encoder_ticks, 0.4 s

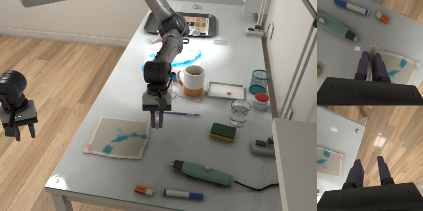R joints 31 57 -63 117 52 -81 68, 369 -288 213, 0 0 -100, -21 -98 0, 32. L joints 29 25 -52 93 30 -70 15, 519 103 182, 35 -21 -91, -56 -83 -2, 14. Torso joints 622. Base. Camera 1205 -339 889, -66 43 -61, 54 84 1
2397,2700,1328,3377,2641,1129,2816,32,2377,2331,1453,3111,2395,1251,2218,14,622,0,0,2048

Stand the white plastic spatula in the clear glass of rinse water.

2397,2699,1328,3377,2640,1128,2817,32,2339,2469,1557,3185,2457,1385,2194,9,622,0,0,2048
